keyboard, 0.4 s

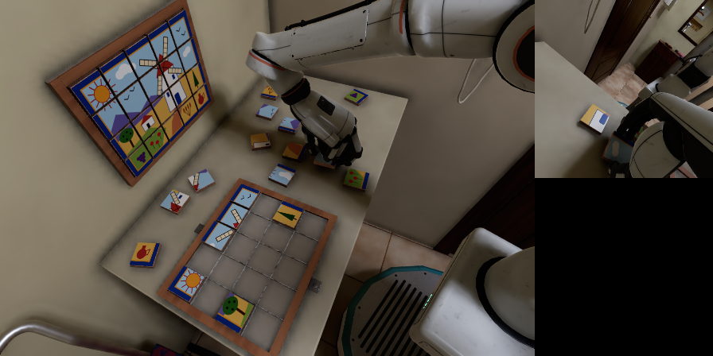R 114 556 493, 0 100 0, 92 1 -40, 50, tips 21 32 176, 33 103 178, 9 103 177, -14 58 82, -31 59 74. Base. Camera 1437, -6 79 60, 100 8 0

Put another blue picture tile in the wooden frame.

> a18 r20 s15 q10 x15 ring 0 2 -1 little 0 1 -2
